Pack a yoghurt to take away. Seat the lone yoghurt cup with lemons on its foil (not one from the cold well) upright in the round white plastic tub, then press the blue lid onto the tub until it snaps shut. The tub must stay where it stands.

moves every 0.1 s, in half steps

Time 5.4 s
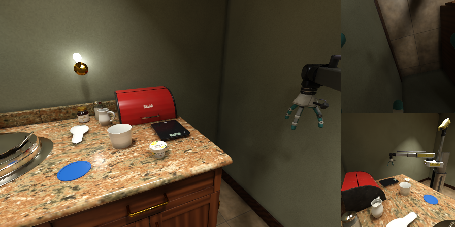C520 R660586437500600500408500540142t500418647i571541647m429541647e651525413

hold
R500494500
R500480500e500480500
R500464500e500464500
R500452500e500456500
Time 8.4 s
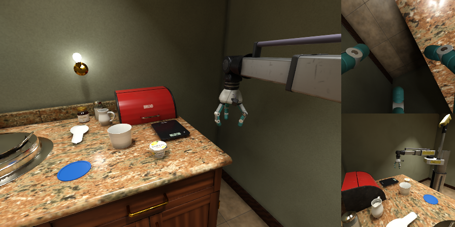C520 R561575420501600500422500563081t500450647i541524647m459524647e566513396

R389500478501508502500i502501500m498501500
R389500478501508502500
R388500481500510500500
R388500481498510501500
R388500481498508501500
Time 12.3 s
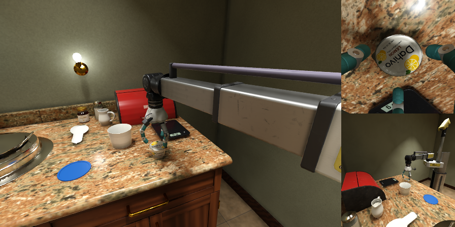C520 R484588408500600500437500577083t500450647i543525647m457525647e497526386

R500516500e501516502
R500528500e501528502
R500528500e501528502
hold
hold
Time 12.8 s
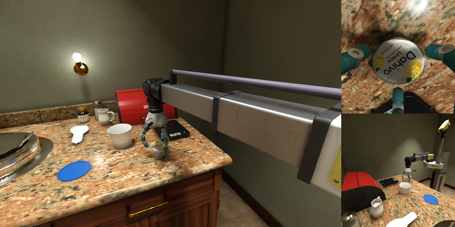C520 R484593408500600500437500577083t500450647i543525647m457525647e497531386

hold
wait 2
Rt500504500i497498500m503498500
Rt500507500i494496500m506497500
Rt500510500i491495500m509495500
Rt500511500i490494500m510494500
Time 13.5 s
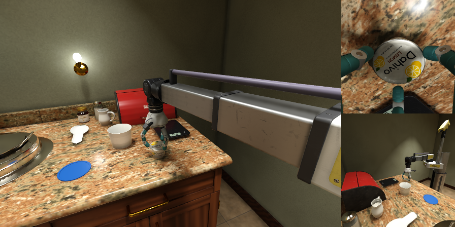C520 R484593408500600500437500577072t500457647i538522647m462522647e497531386

Rt500511500i490494500m510494500
Rt500504499i495497499m504498499
Rt500508498i489494498m510494498
Rt500507498i488493497m512494497
Rt500508498i487493497m513493497
Rt500509497i486492496m514492496
Rt500510497i485492496m515492496
Rt500511497i484491495m516491495
hold
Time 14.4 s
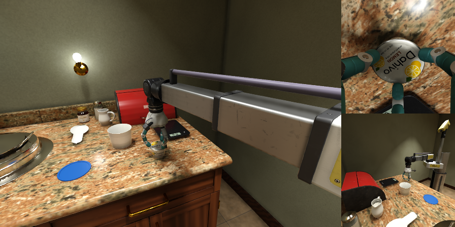C520 R484592408500600501437500577060t500464646i534519647m466519647e497531386

R500498500
R500486500e501486502
R500470500e501470502
R502452499e501458502
R502440499e501454502
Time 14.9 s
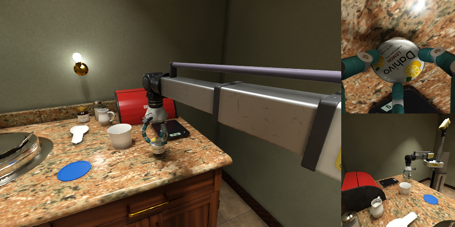C520 R484586408500600500437500577060t500464646i534519647m466519647e497526386

R500438500e501452502
R500438500e501454502
R500440500e501454502
R500438500e501454502
R500440500e501454502
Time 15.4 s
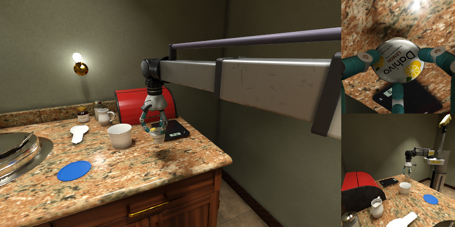C520 R484574408500600500437500577060t500464646i534519647m466519647e497513386

R500444500e501454502
R500456500e501458502
hold
hold
hold
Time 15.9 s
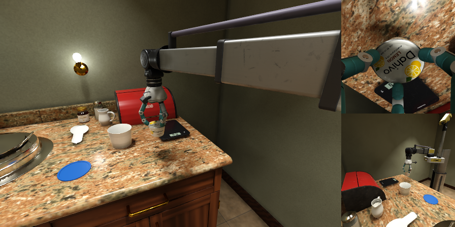C520 R484567408500600500437500577060t500464646i534519647m466519647e497505386

hold
R502498499
R500498500
R484500508
R464500517
R437500531
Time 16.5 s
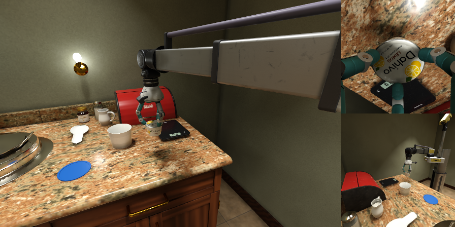C520 R479567411500600500437500577060t500464646i534519647m466519647e494505388

R419498540
R408498546
R408500546
R407500544501500502500
R407500544
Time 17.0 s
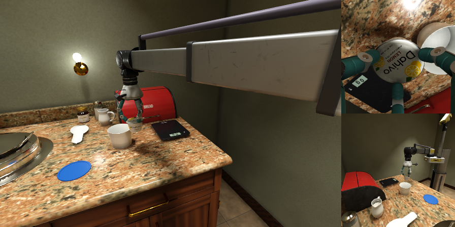C520 R455567422500600500437500577060t500464646i534519647m466519647e472505400

R407498544
R410498545
R427500537
R446500526
R471498513
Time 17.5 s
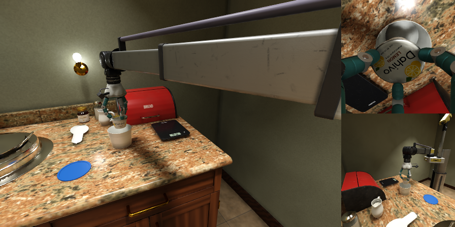C520 R437567431500600500437500577060t500464646i534519647m466519647e453505410

R489498504
hold
hold
R504500500
R507500500
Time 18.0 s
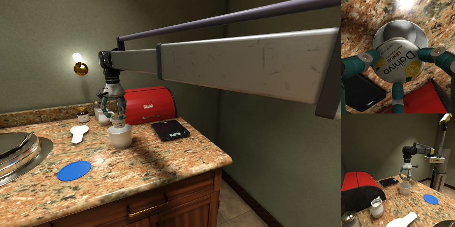C520 R436567432500600501437499577060t500464646i534519647m466519647e451505411

hold
hold
hold
R500502500
R500510500e500510500
R500524500e500526500
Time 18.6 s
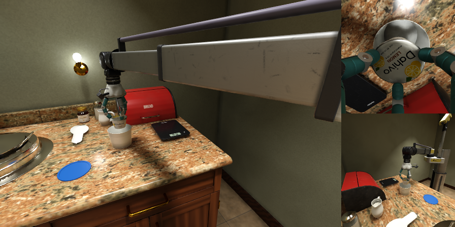C520 R437567432500600501437499577060t500464646i534519647m466519647e452506411

R500542500e500538500
R500554500e500546500
R500558500e500548500
R500558500e500546500
R502558499e500546500
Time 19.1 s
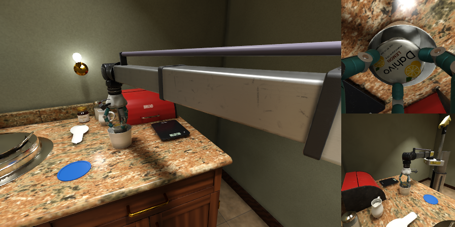C520 R437580432500600501437499577060t500464646i534519647m466519647e452517411

R502550499e502546499
R502534499e500536500
R500514500
hold
hold
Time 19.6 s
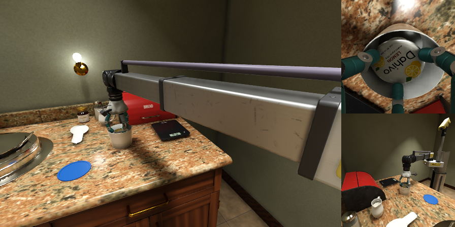C520 R437586432500600501437499577060t500464646i534519647m466519647e452524411

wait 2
Rt500509498i485492496m514492496
Rt500504499i492496498m508496498
Rt500498500i499500500m501500500
Rt500496500i501501500m499502500
Rt500495500i502502500
R500500500500502500500m498502500
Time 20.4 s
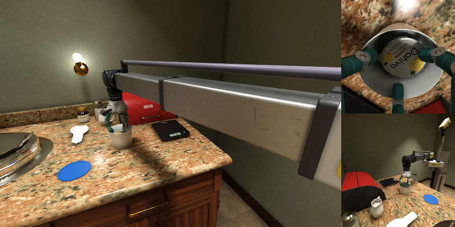C520 R437586432500600501437499577062t500461646i534519647m466520647e452524411

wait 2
Rt500497500m498501500
Rt500497501
Rm497501500
Rt500496501i502502500m497502500
hold
R500490500i503502500e502490499
R500474500m497502501e502474499
R502462499t500497500e502462499
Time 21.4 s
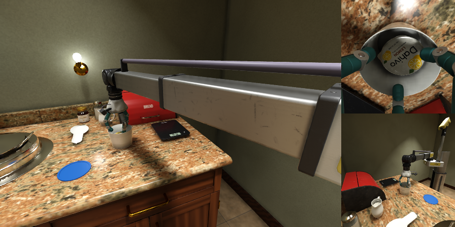C520 R437584432500600501437499578068t500457647i536521646m464521646e452522411

R502462499t500501500i500500501m501500500e502464499
R500476500i499499501e500476500
Ri499499500m502499500
R500500500
Rt500501500
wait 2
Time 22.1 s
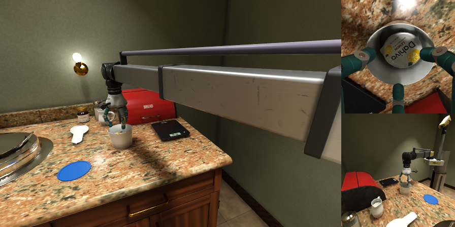C520 R437578432500600501437499578066t500459647i536520647m465521647e452517411

R493500488t500497500i503502500m497502500
R480500470t500493500i506504500m494503500
R460500445t500490500i509505500m491505500
R445500424t500489500i510506500m490506500
R435500411t500488500i510506500m489506500
